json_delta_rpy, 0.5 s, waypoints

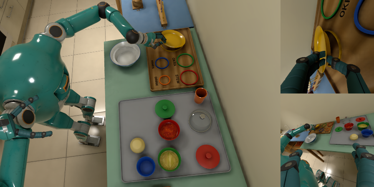R 244 -250 1125, 65 58 -50, 49 -82 -30, 126, tips 0 -75 146, 12 74 147, -12 74 147. L 660 367 861, 65 44 -62, -51 -35 -78, 0, tips 0 6 141, 12 -9 146, -12 -9 147. Base. Camera 710 -449 1761, -14 44 -88, 99 12 -10

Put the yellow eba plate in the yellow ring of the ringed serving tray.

{"right": {"position": {"x": -0.1, "y": -0.1, "z": 0.0}}, "left": {"position": {"x": -0.2, "y": 2.7, "z": -22.9}, "rotation": {"roll": -7.1, "pitch": 10.1, "yaw": -0.3}, "thumb": {"thumb_x": 0.0, "thumb_y": -18.0, "thumb_z": -9.6}, "index": {"index_x": 0.0, "index_y": 21.8, "index_z": -12.1}, "middle": {"middle_x": 0.0, "middle_y": 24.9, "middle_z": -14.0}}}
